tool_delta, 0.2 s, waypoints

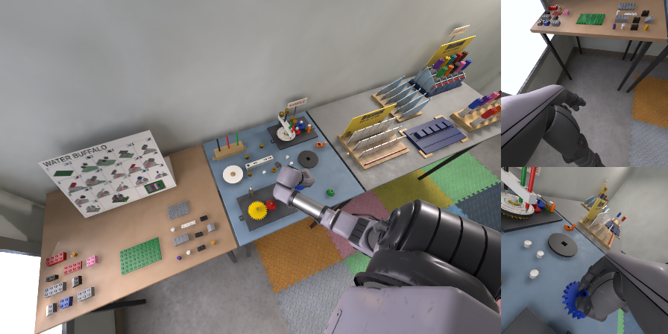R 226 871 417, 0 100 1, 87 0 49, 9, tips 15 36 123, 22 60 124, 5 60 124, -12 41 58, -27 38 53. L -107 805 -346, 54 84 2, 78 -49 -38, 96, tips 15 12 123, 26 -105 124, 5 -106 125, -16 -106 122, -40 -102 103. Base. Head -53 60. Camera 936, 0 87 50, 100 0 0

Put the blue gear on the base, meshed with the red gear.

R505453487500500501491t502517494i499491497m500491496r500500498l500501499 L500500500 B500500500
